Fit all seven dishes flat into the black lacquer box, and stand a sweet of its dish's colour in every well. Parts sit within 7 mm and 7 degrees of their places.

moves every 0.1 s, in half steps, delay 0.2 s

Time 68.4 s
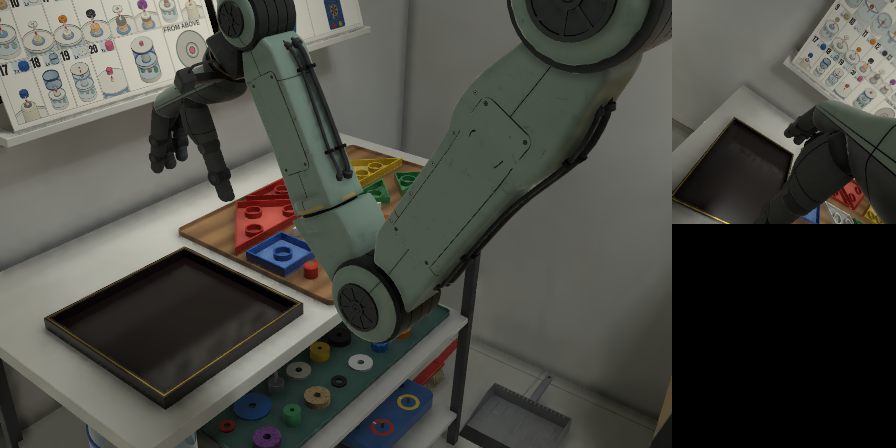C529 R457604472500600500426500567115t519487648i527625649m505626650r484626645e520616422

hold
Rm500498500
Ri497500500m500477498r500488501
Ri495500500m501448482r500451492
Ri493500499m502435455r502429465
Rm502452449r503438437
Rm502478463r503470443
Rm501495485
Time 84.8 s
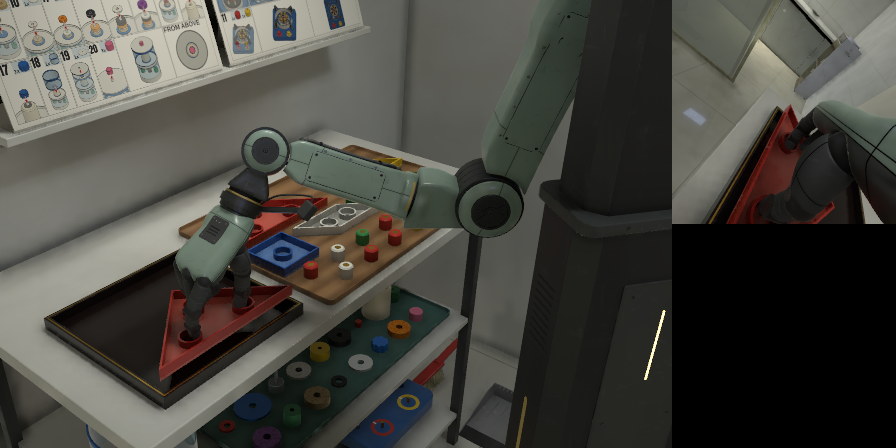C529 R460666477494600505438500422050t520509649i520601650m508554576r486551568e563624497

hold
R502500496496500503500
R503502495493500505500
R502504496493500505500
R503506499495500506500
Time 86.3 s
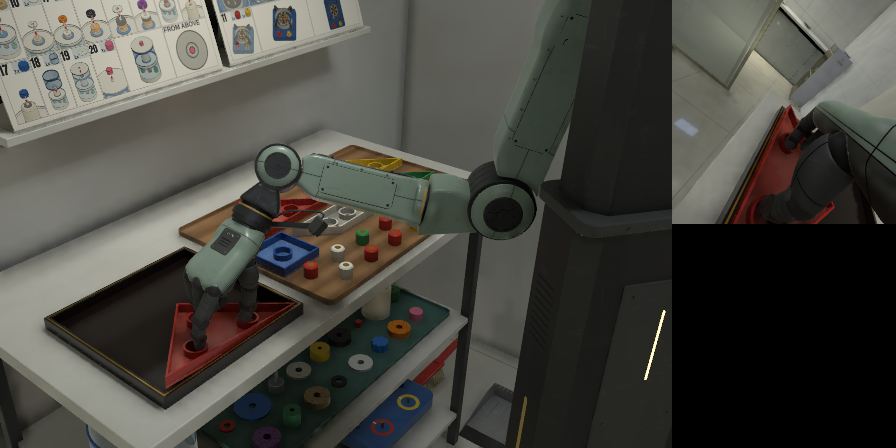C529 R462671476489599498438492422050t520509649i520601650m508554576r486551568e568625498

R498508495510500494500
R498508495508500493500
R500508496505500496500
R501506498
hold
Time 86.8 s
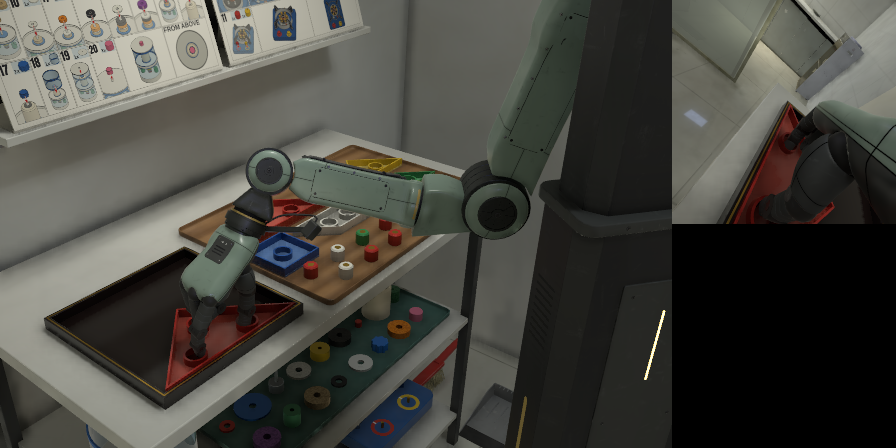C529 R462674476495600504438500421050t520509649i519601650m508554576r486551568e565624497

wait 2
Rt501514500i502487500
Rt500504500i500496500
Rt500499500i500501500
hold
Rt500499500i500501500
hold
Rt500497500i500503500
Rt501493500i501508500m500499504r500499504
Ri501509500m500498508r500498507
Rt500497500i501507500m500498509r500497508
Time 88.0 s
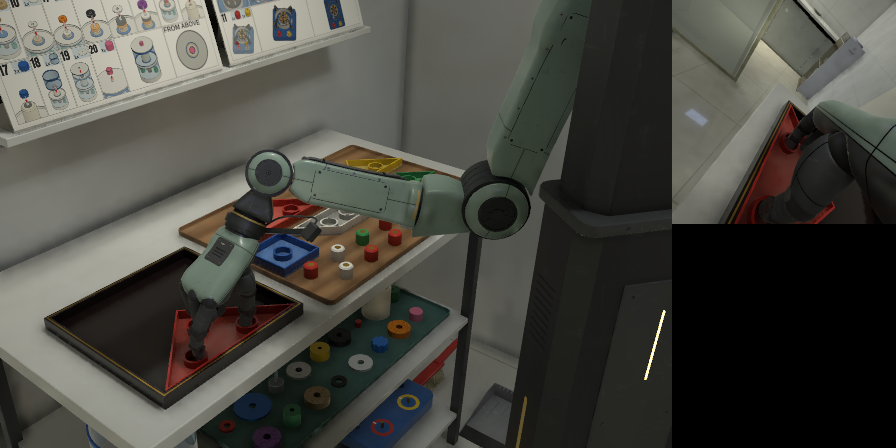C529 R462674476495600504438500421054t519506649i519604650m508554576r486551568e565624497

Rm500500508r500499507
R500498500t500501500m500500506r500500505
R500492500t500501500i500498500
R500476500t500506501i500492501m500500501
R501462507t500515500i500484501m500500497r500500497
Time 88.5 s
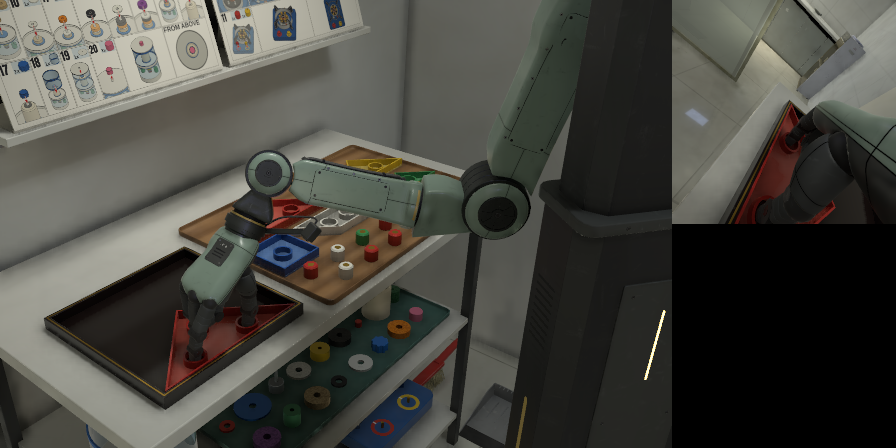C529 R462674476495600504438500421063t519501649i520613650m508552587r486549578e565624497

R505456534t500501500i500498500m500500501r500500501
R507460565498500499500t500495499i500505499
R508474592
R512488612499500497500
R512496619
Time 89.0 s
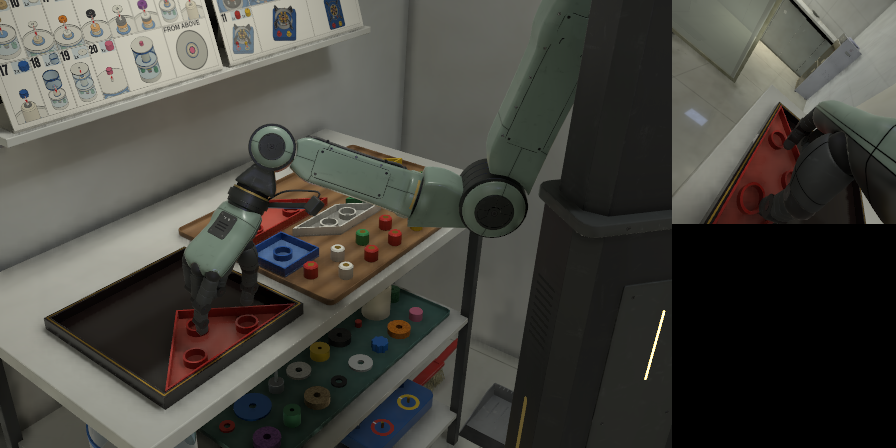C529 R463665483494600504438500421054t519506649i520606650m508552589r486549579e565624499

R511500621500500496500
R514502620498500495500
R513500622
R513500622
R512500619499500497500
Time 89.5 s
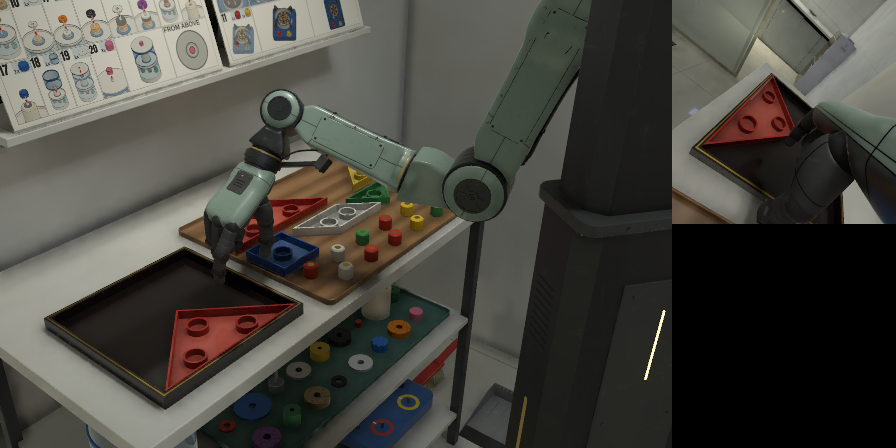C529 R466663515496600502438499421060t519502649i520610650m508552590r486549580e561622508

R511500621
R511500621502500496500
R514500620502500496500
R513500617499502497500
R512504608
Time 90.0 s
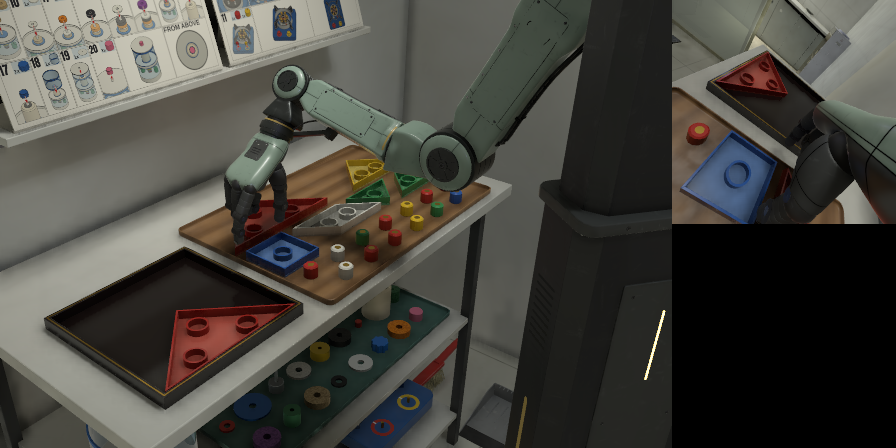C529 R470663549498600501438499421060t519502649i520610650m508552590r486549580e554616524

R508510588501500498500
R505518555
R503524524
R500516504503500499500
R500504500
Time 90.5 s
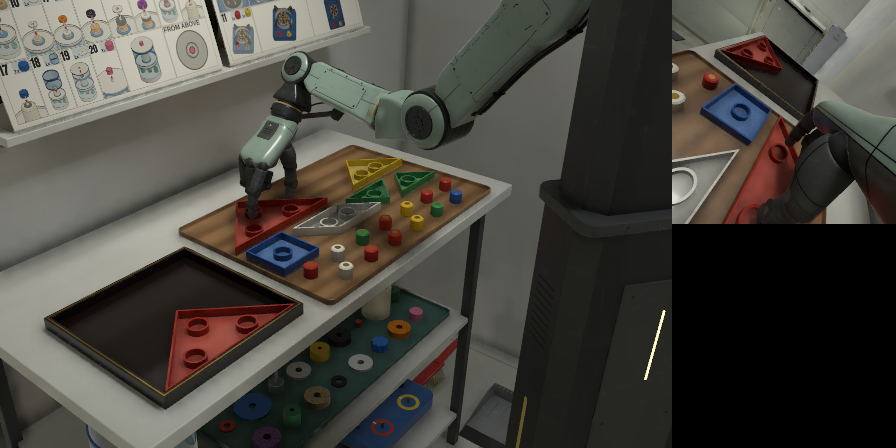C529 R473666575500600499438499421060t519502649i520610650m508552590r486549580e548607541

hold
hold
R500514500
R500526500
R500526500
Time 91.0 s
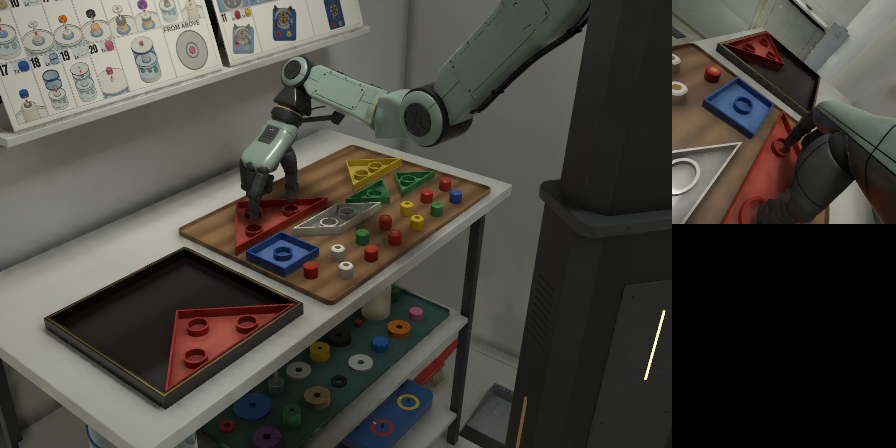C529 R473668576500600500438500421060t519502649i520610650m508552590r486549580e547606541

R500522500
R500514500
R500508500
hold
hold
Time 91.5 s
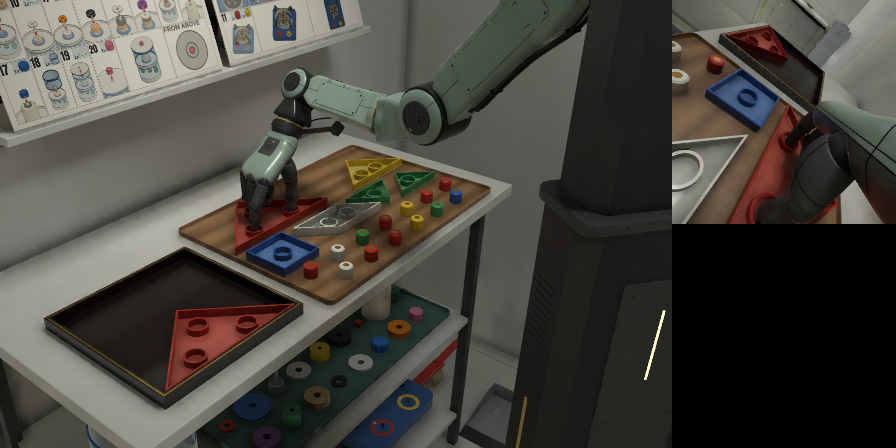C529 R473674576500600500438500421060t519502649i520610650m508552590r486549580e547606542

Rt500503500i499497500
Rt500506500i499494500
hold
Rt500506500i500493500
Rt500506500i500494500
Ri500498500
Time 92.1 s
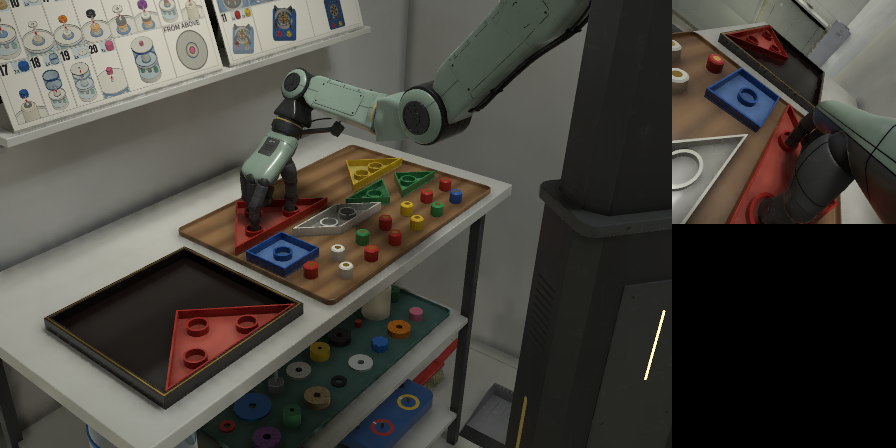C529 R473674576500600500438500421054t519506648i519606650m508552590r486549580e547606542

Rt500506500
Rt500504501i501495501
Rt501511500i502486500m500500497r500500498
Rt501518499i502478499m500499496r500500496
R500500500t501521498i502476498
R502486501t501522498m500500496r500500496
R499468497500502500500t501522498i502477498m500500496r500500497
R490454477500510500500m500500496r500500497
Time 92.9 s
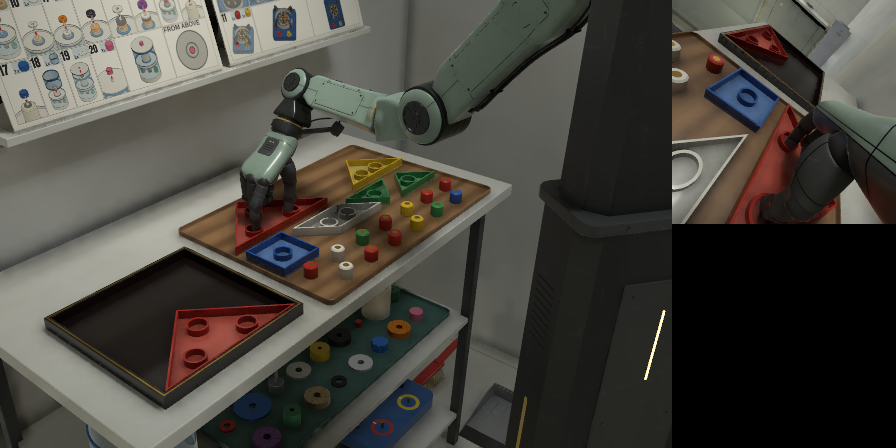C529 R473674576500600500438500421048t520510649i519603650m508551586r486549576e547606542

R477452450500520500500m500500496r500501497
R461468419502534501500
R451486400502544501500m500500496r500501497
R450496393501546503500
R447498394501546503500i502477499m500501497r500501497
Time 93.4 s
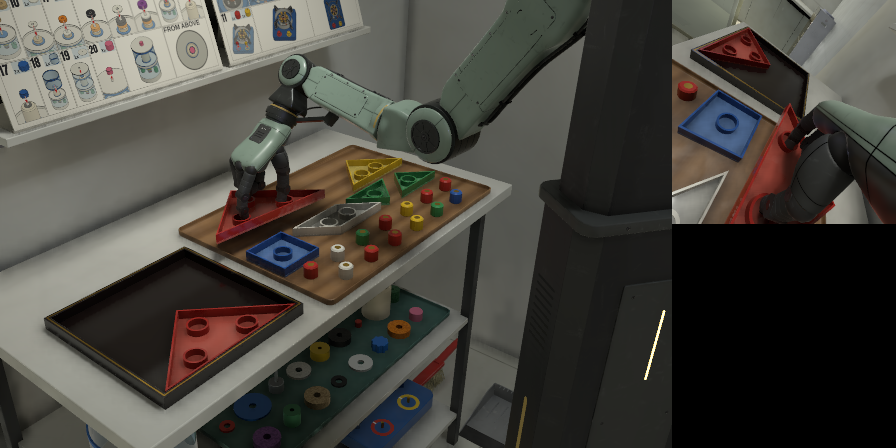C529 R468664565500600501426501432048t520510649i519603650m508552580r486550572e551612532

R447500394501548503500
R449500395503548504500
R450500397503546504500m500502499r500501499
R451498400501542503500
R451498403502540501500
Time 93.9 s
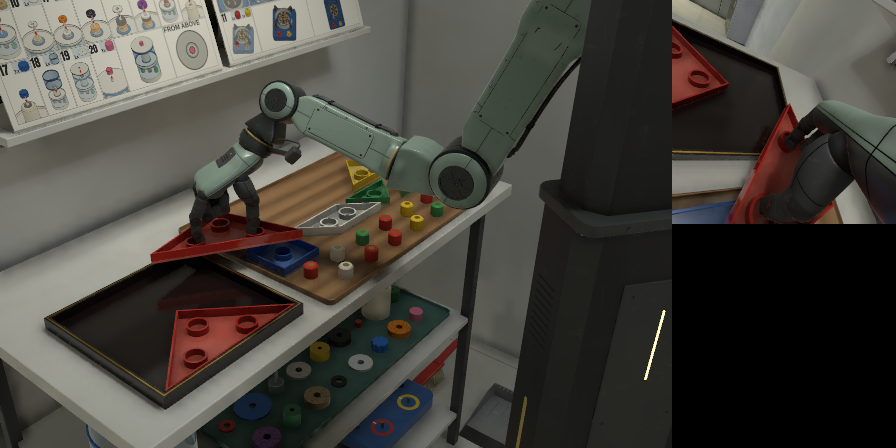C529 R453664536500600503404501472048t520510649i520603650m508553577r486551568e558621511

R452500405504540502500
R452500405504542502500
R454498406502542501500
R454498406502540501500
R452500405502540501500
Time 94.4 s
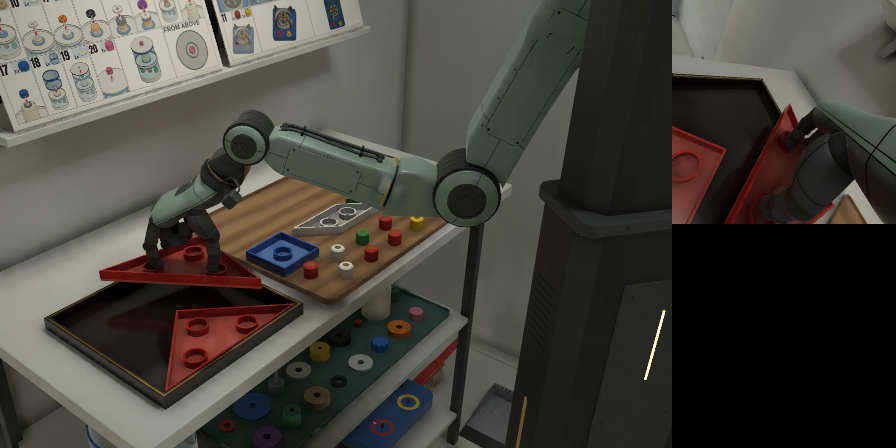C529 R440664509501600505401501513049t520510649i520603650m508554576r486552568e554621499

R451498404502542501500
R453496408502540501500
R460498416502536501500
R474502441500526500500
R484506467500516500500
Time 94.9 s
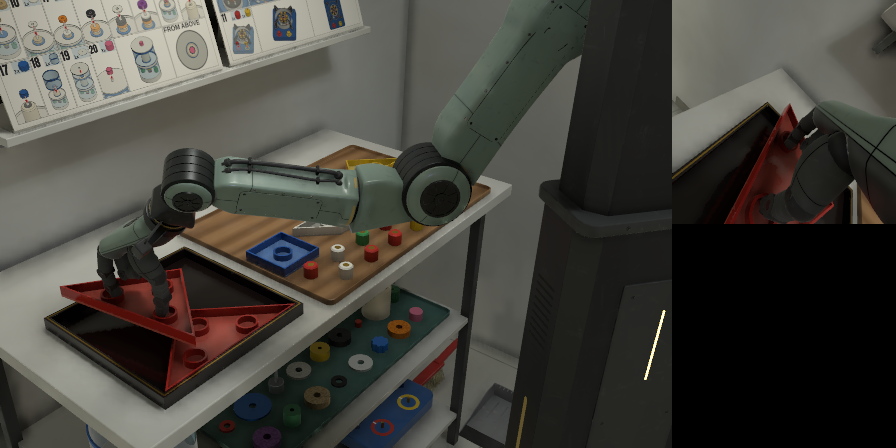C529 R427664483503600505414500550049t520510649i520603650m508554576r486552568e538612485

R493504487
hold
hold
R502500496503498504500
R501502494504498505500
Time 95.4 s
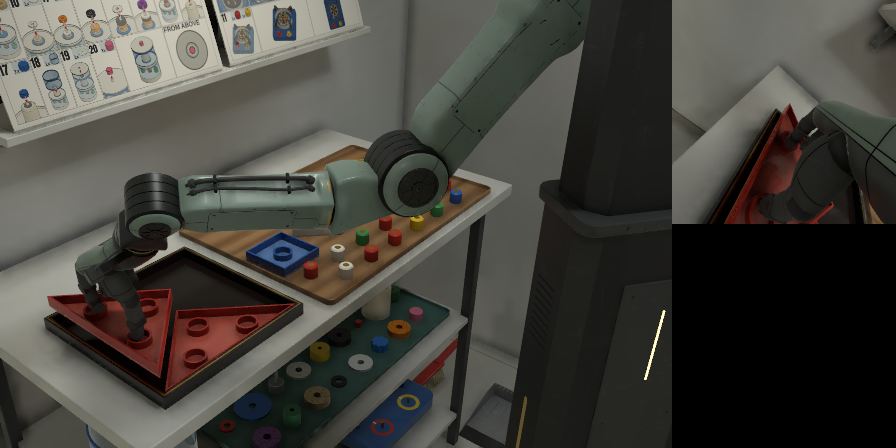C529 R422665474504600505422500562049t520510649i520603650m508554576r486552568e530606479

R503502495505500507500
R503506499505500507500
R503514499504500505500
R500518500503500504500
R501520498
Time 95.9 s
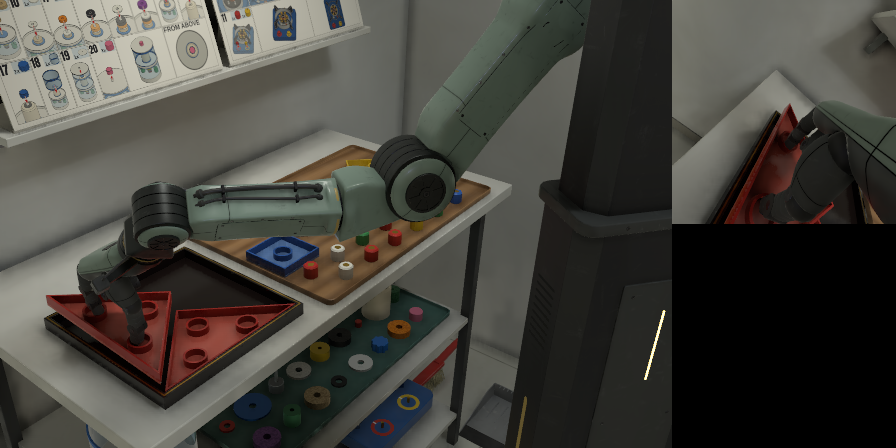C529 R423666473499600509421494561049t520510649i520603650m508554576r486552568e532607478

R503514495
R506508489
R506504488
R505502491
R503502495
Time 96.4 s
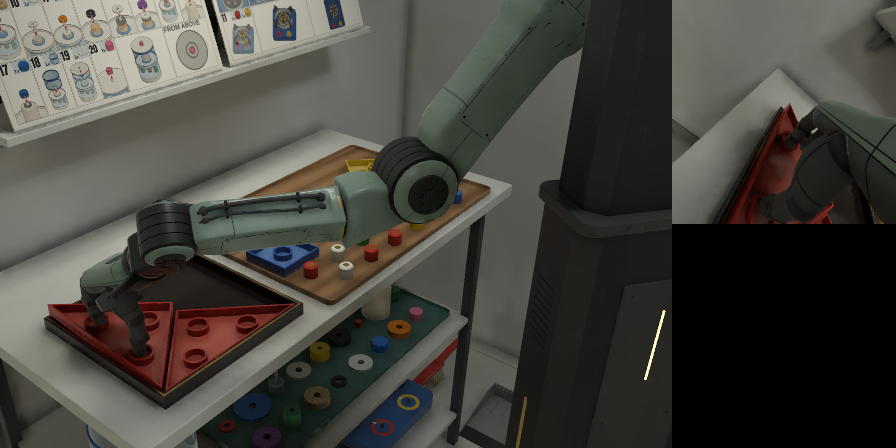C529 R423671472498599510421492561049t520510649i519603650m508554576r486552568e533607477

R499504497497500496500
R498506499495500493500
R498508499493500492500
R498510499493500492500
R499508497
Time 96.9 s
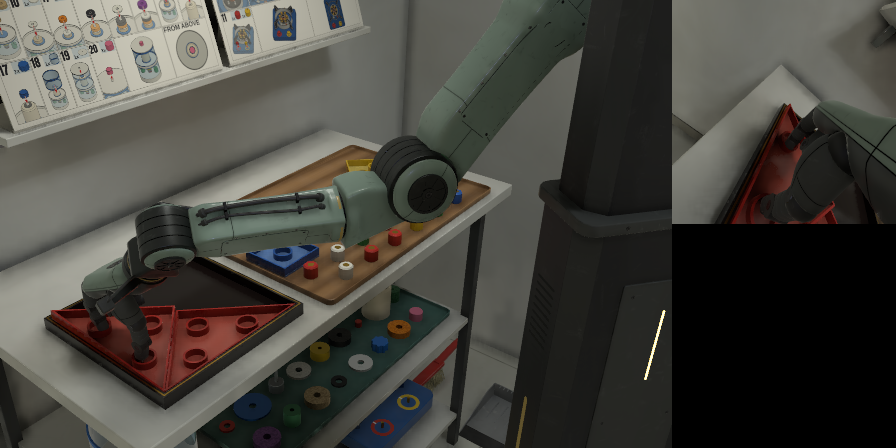C529 R424672471501600509422495562049t519511649i519603650m508554576r486552568e532607477

R499504497
hold
hold
R499502497t502511500i501488500
Rt501500500i500499500
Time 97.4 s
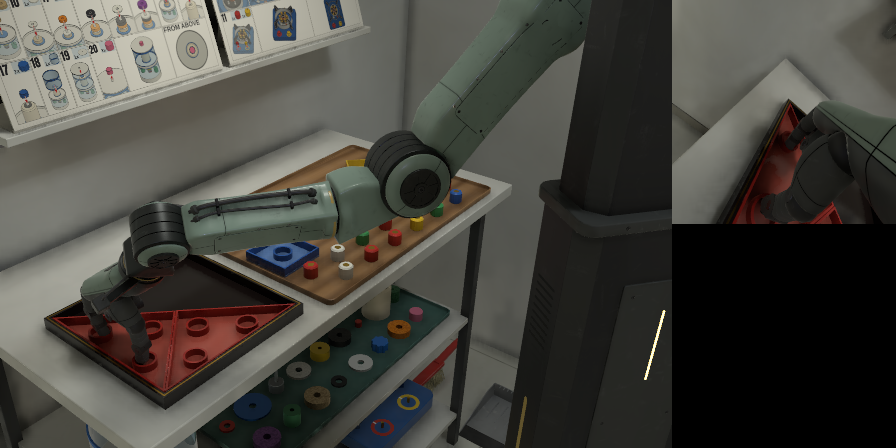C529 R424674471504600506422500562049t518511649i519603650m508554576r486552568e530605477

Rt500499500i500501500
hold
Rt500499500i501500500
R502500501t501499500i501501500
Rt501495500i500504500m500500501r500500501
Rt501493500i500505500m500499506r500498505
Rt501493500m500500507r500497508
Rt501497500i501500500m500500507r500497508
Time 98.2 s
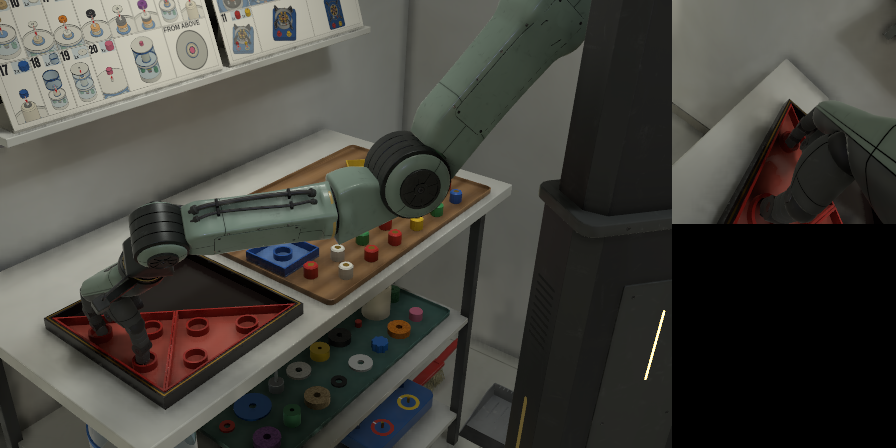C529 R424674471504600505421500562054t518508649i519607650m508554576r486552568e530605477

Rt501500500m500500507r500499506
R500498500t500502500m500499506r500500504
R500492500m500499505r500500503
R500484500
R500478500
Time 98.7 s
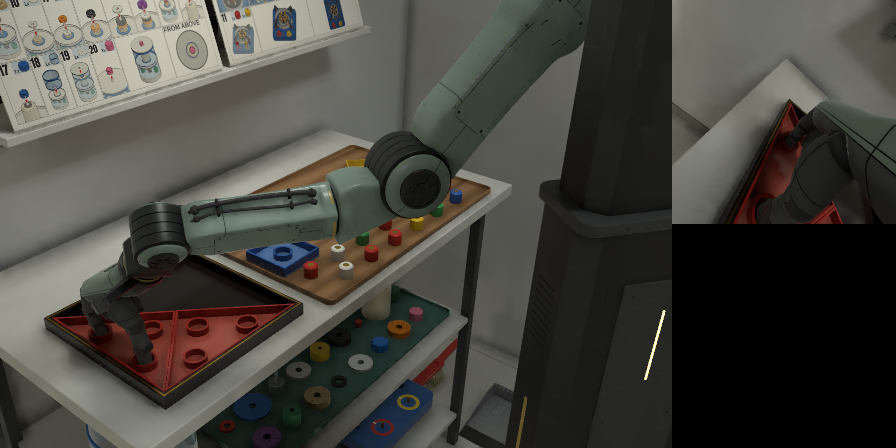C529 R424674471504600506421500562060t520502649i520609650m508553587r486549578e530605477

R500474500
R502480501
R502492501
R500498500
hold
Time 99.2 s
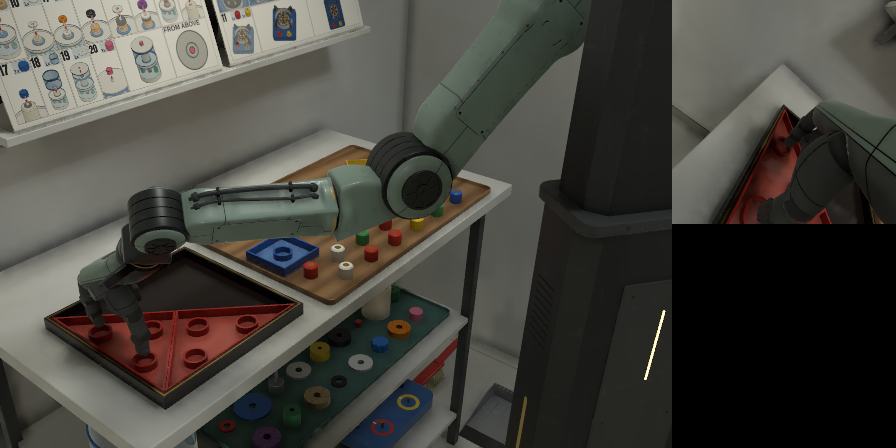C529 R424669471504600506421500562058t520503649i520609650m508553589r486548580e530606477

hold
R506486505500502500500t500504500i500496500
R515474519500504500500t500507500i500492500
R537476546500512500500t500510500i500490500
R558486571498520499500t500511500i500489500
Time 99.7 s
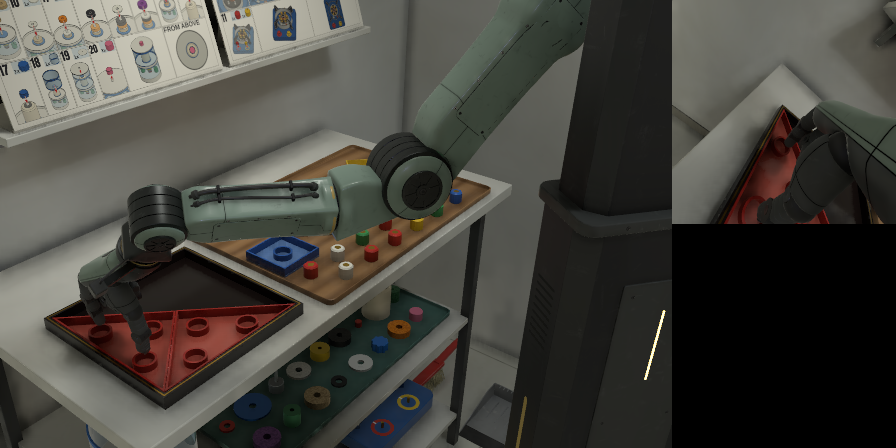C529 R424667471504600506422500562057t520504649i520608650m508553589r486548580e531606478

R572494587498526499500t500511500i500489500
R576498596500530500500t500510500i500489500
R579500600500530500500t500509500i500489500
R579500600500530500500t500509500i500495500
R581502601500530500500t500502500i500495500
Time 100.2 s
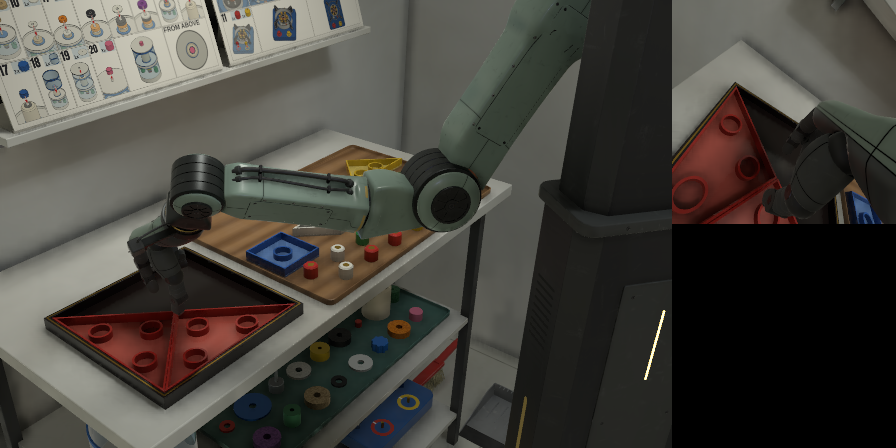C529 R440663491504600503435500576034t520519649i520592650m508553589r486548580e544616486

R581502601501530498500t500502500
R582502599501530498500i500498500
R582500599501530498500t501508499i501493499m500500498r500500498
R579500600503528499500t500502500i500499500m500500501r501500500
R579502600502530501500t500504499i500495499m500499500r501500500
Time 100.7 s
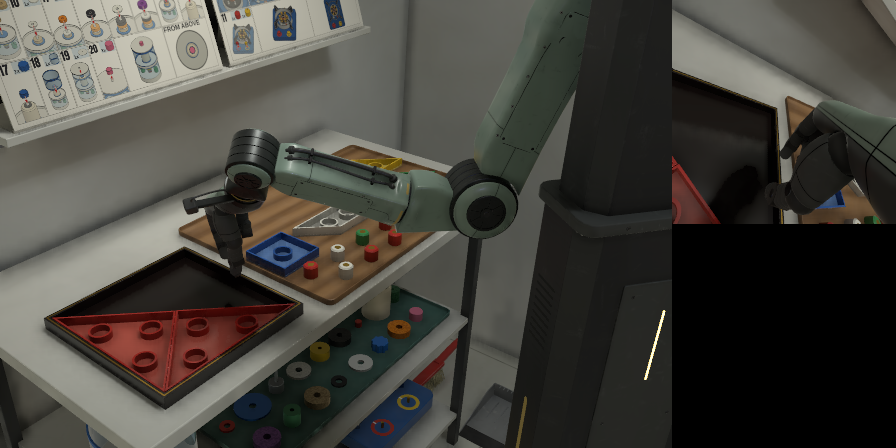C529 R462663518504600501459501591024t520526649i520584650m508553589r486548580e561623495

R582502599502530501500t499498500i499503500m500500501r500500501
R582500599501530498500
R581500601501530498500
R579502600502530501500
R581500601502530501500
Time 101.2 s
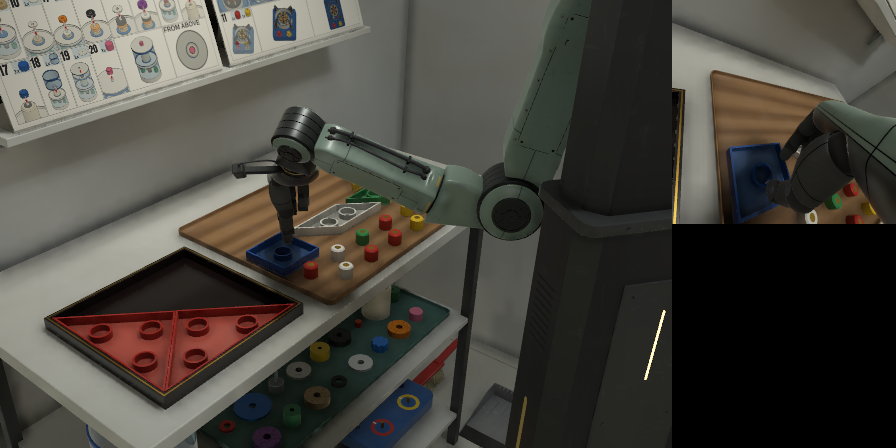C529 R484663545503600500486501599019t520529648i520583649m508552589r487548579e573626499

R582500599503530499500
R580500598503530499500
R580500598503530499500
R579500600503530499500
R579500600503528499500
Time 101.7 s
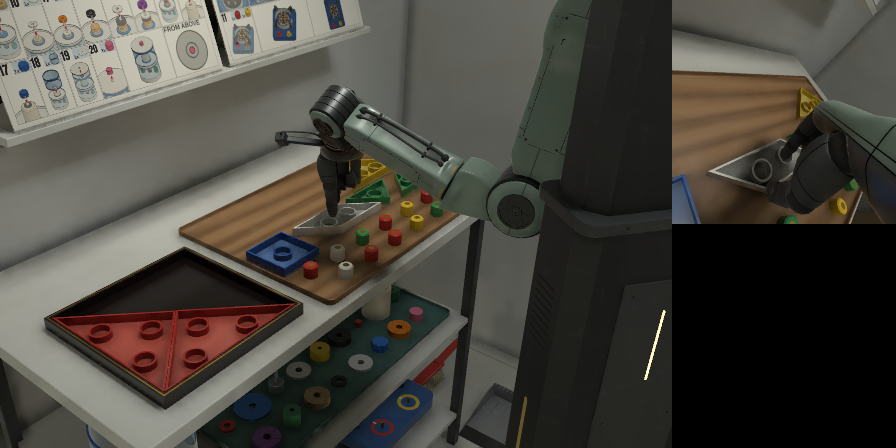C529 R507663573502600498514501599021t519528648i520584650m508553589r487548579e579627502

R581500601503530499500
R582500599503530499500
R581500601504530500500
R580502598504530500500
R574504592503526499500
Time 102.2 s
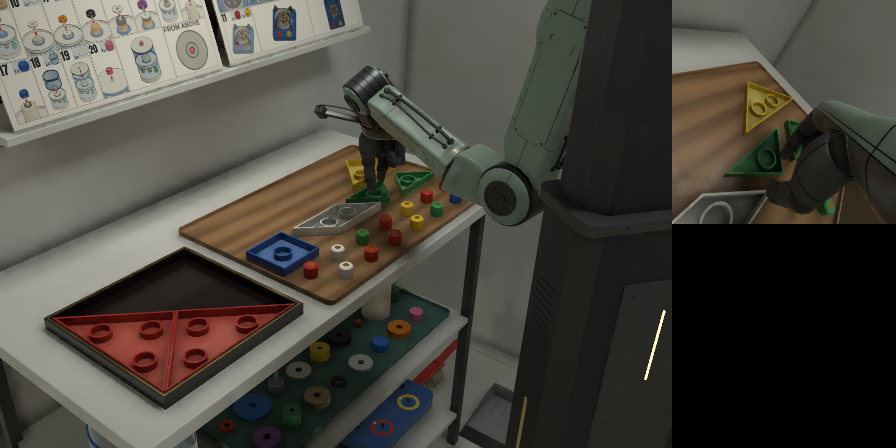C529 R529663600500600498541501591021t519528648i520584650m508553589r487548579e577626510

R564508581503524499500
R542518553503516499500
R522524527503508499500
R509518509
hold
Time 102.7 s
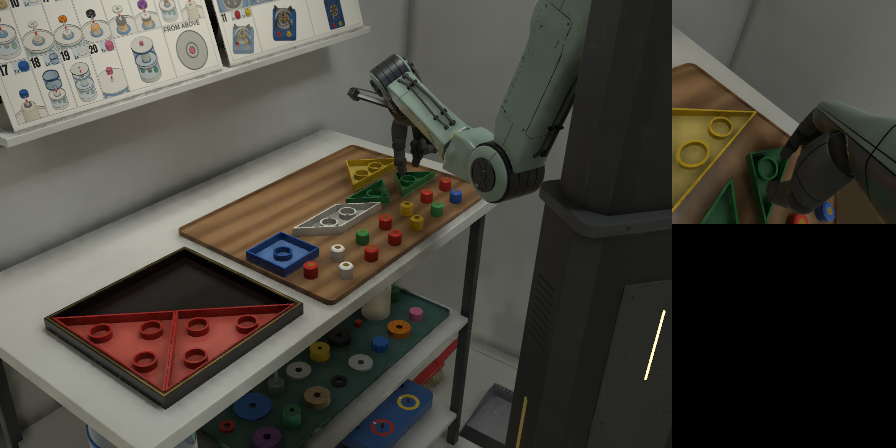C529 R547666622499600499561501580021t519528648i520584650m508553589r487548579e575623523

hold
hold
R500512500
R500522500
R500524500500502500500
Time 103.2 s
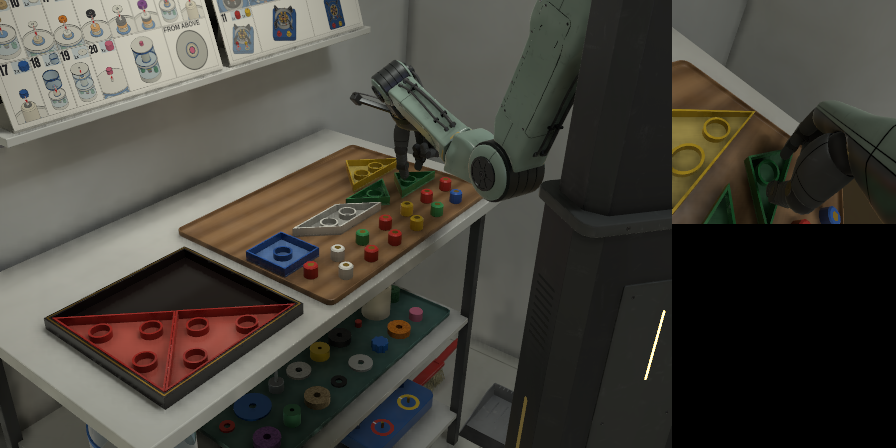C529 R548668623500600500562500579021t519528648i520584650m508553589r487548579e575623523

R500522500
R500516500
R500510500
Rt500505500i500496500
Rt501512498i501490498m500500496r500500497
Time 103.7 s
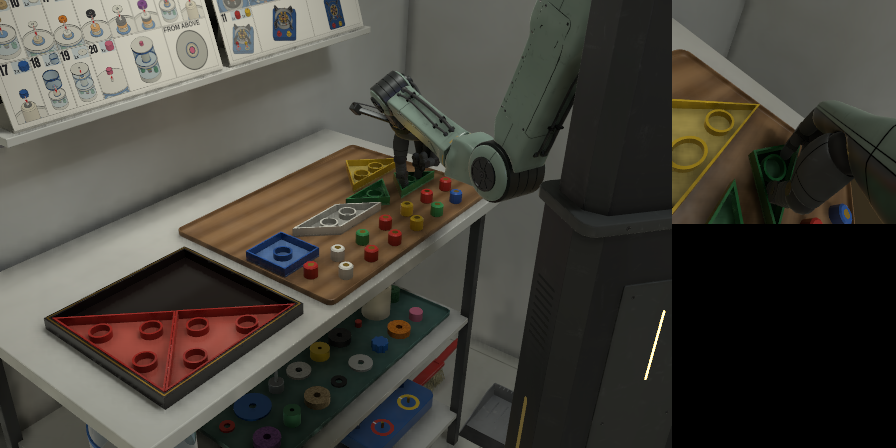C529 R548674623500600500562500578021t519528648i520584650m508553589r487548579e575623522

Rt502518496i503483496r500500496
Rt501512497i502489497m500500496
Rt501508499i501493499m500500496r500500497
Rm500500496r500500497
R500498500m500500496r500500497
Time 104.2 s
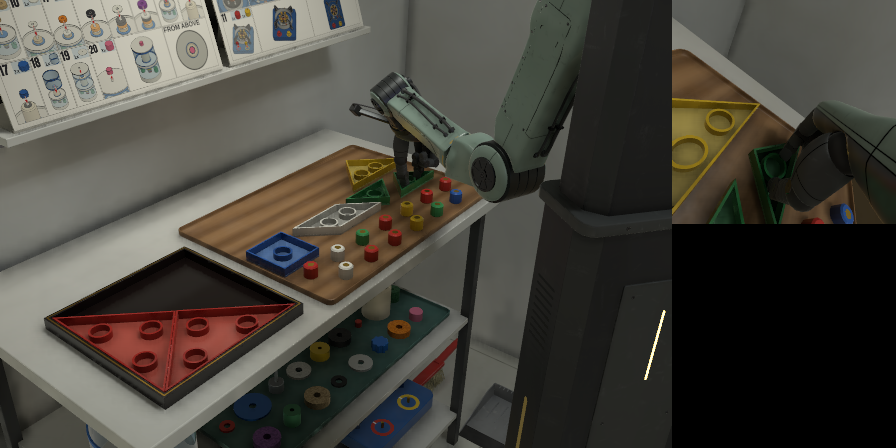C529 R548674623500600500562500578014t520533648i521580649m508553586r487548576e575623522

R500484500m500500496r500501497
R499466497500498500500m500500496r500501497
R485454477500490500500t500504499i500495499r500501497
R468454449500480500500t500503499i500496499m500501499r500501498
R451468425500472500500m500501501r500501500
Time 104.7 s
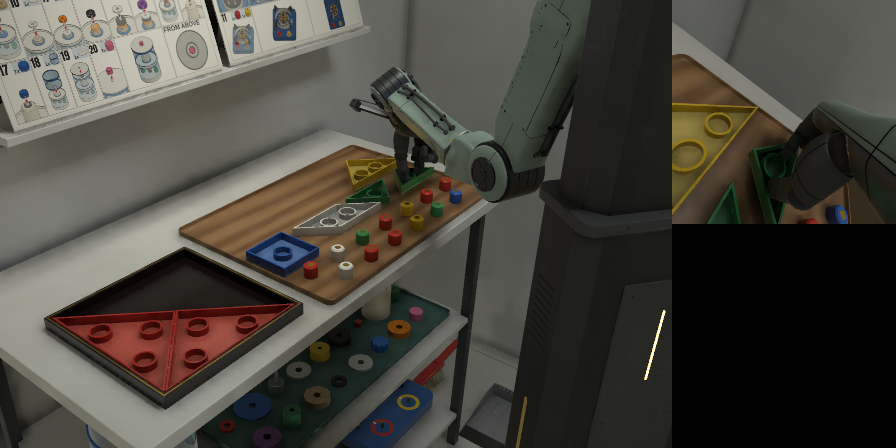C529 R548670623500600500562500579014t520533648i520580650m508553579r487549571e575623522

R440486408500466500500t501505499i501495499r500501500
R436496401498462499500t501507499i501494499m500500499
R435500401498460499500t501508499i501493499r500501498
R435502401497460501500t500508498i501492498m500500498
R433502400499462502500t500509498i501491498
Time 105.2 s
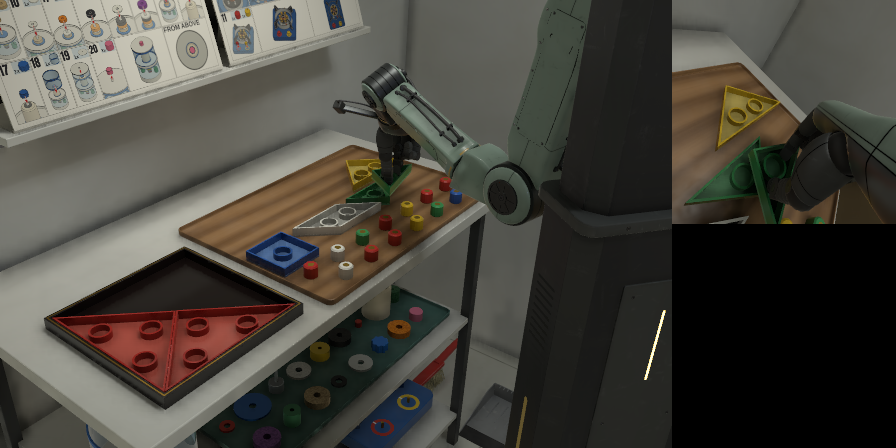C529 R534663602500600501538499592015t520533648i520580650m508554579r487551570e580626508

R433500400499462502500m500501499
R433500400497460501500t501510498i501491498r500500499
R435500401497460501500m500500499
R435502401497462501500
R433502400497462501500
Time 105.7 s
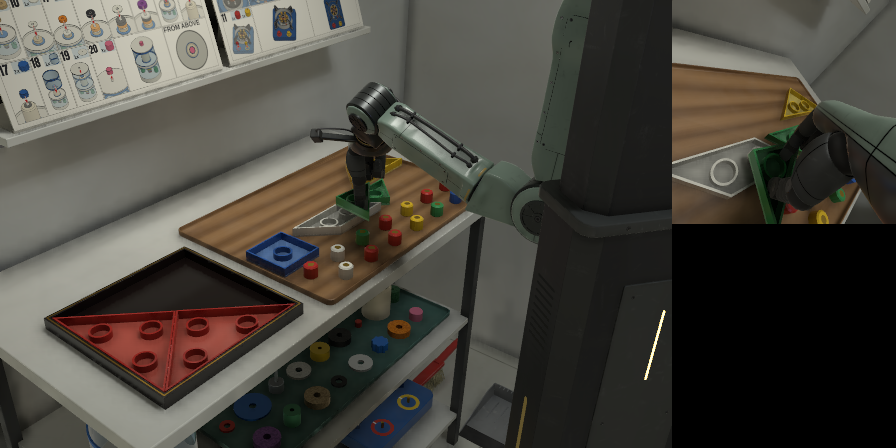C529 R516663574501600501501499600015t519533648i520580650m508554576r486551568e589628497

R433502400497460501500
R433500400496460503500
R433500400496460503500
R435500401497462501500
R435500401497462501500
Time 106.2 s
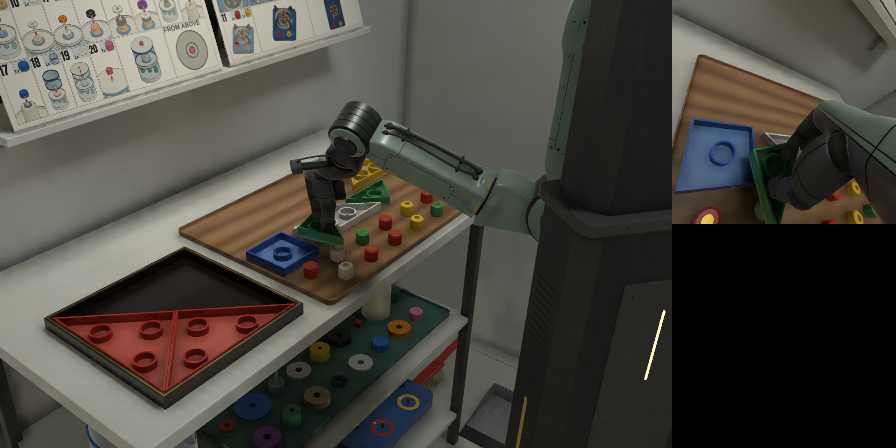C529 R497663546501600501465499594015t519533648i520580650m508554576r487551567e592628496

R433502400497460501500
R432502401497460501500
R439504410497464501500
R448508421496470503500
R467518447497480501500
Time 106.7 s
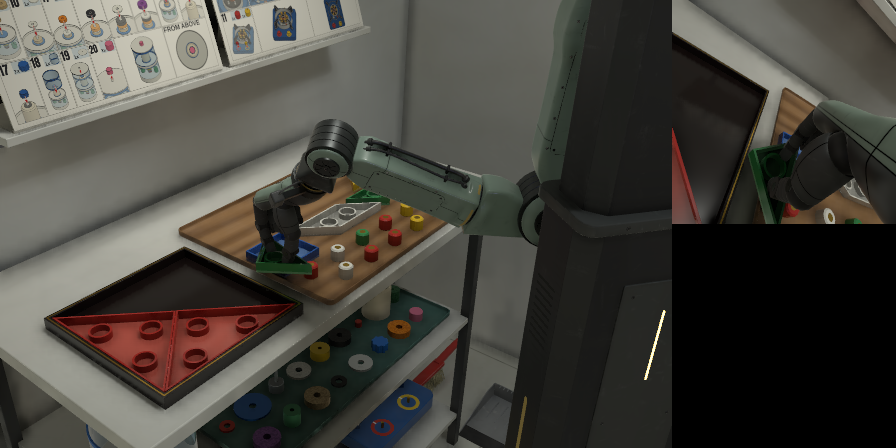C529 R479663519501600501433500575015t519533648i520580650m508554576r487551567e585628496

R481520472499488502500
R490514488
hold
R500500500t501508498i501492498
Rt501504499i501495499
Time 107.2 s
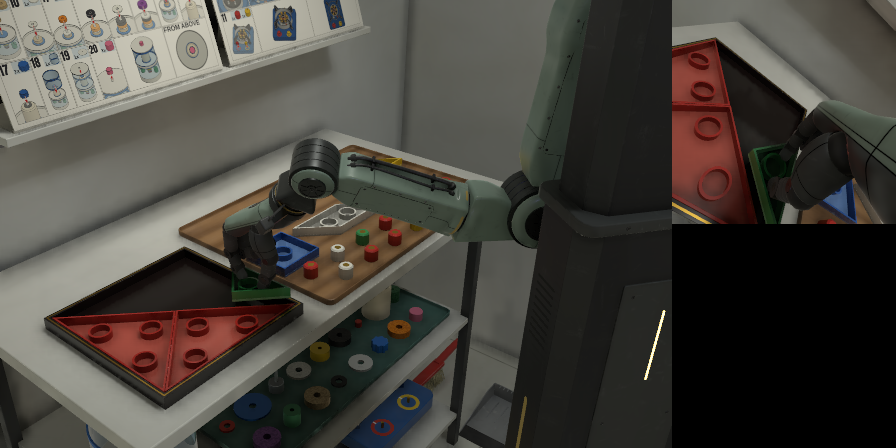C529 R471667506500600501422500562015t519533648i520580650m508554576r487551567e581627495

Ri501496499m500500502r500500502
R503500499m500499503r500499503
R505502498m500499504r500499503
R505504498r500499502
R502506501
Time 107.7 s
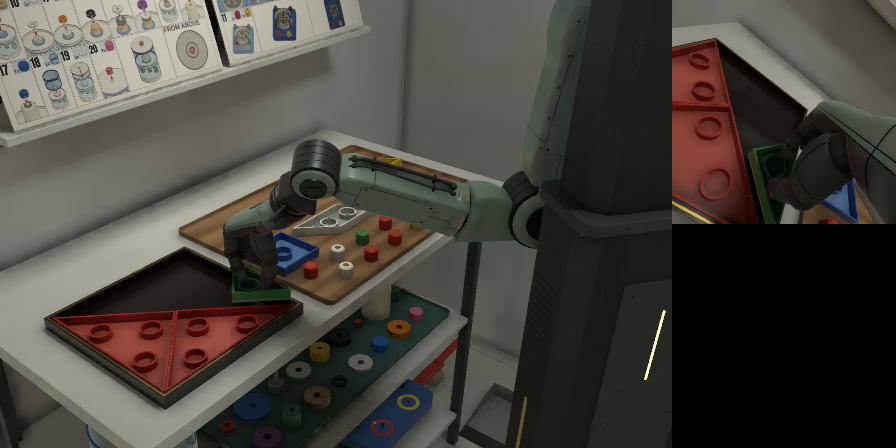C529 R471668506500600500422500562015t520533648i521581650m508553578r487551570e582627495

R500512500
R500516500
R504520500
R507520499
R509514500
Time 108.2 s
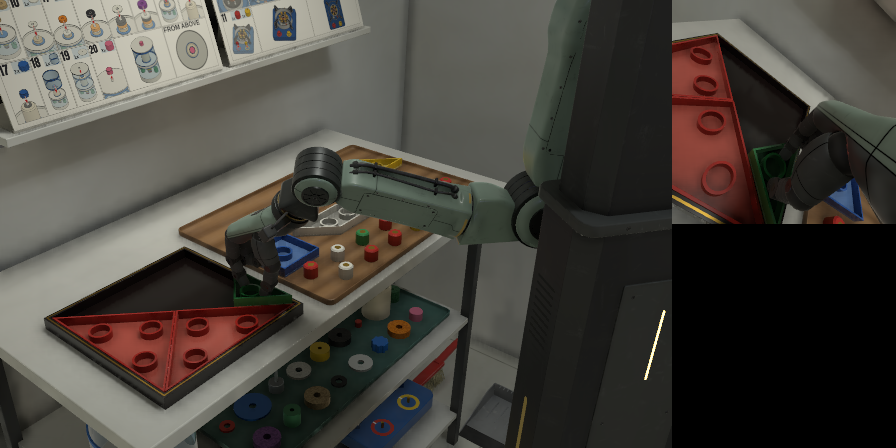C529 R471671506500600500422500562015t520533648i521581650m508553580r487550571e583627495

R510508498
R507506499
hold
hold
hold
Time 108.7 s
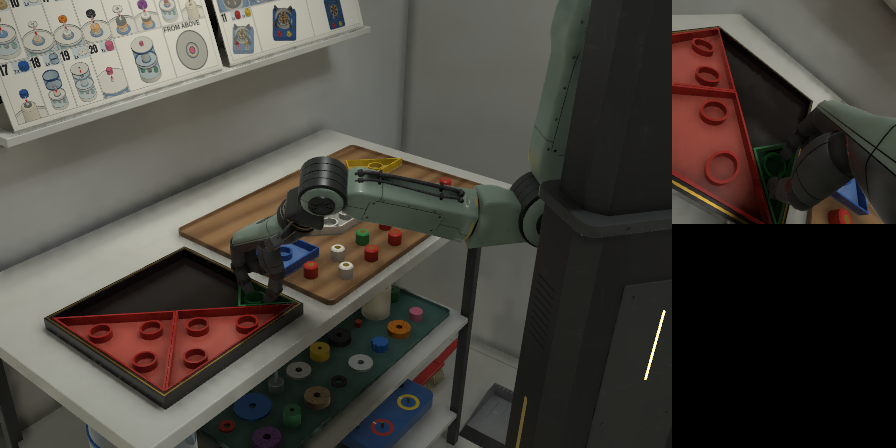C529 R473674506500600500422500562015t520533648i521581650m508553580r487550571e585628495

Rt500502500i500498500
Rt500499500i500499500
Ri500501500
R500498500t500499500
R500486500t500499500i500501500
R500468500
R503458520t500499500m500500501r500500501
R510456555t500498500m500500505r500499504
R517466588t500498500m500500507r500499506
R521484610t500498500m500500507r500499506
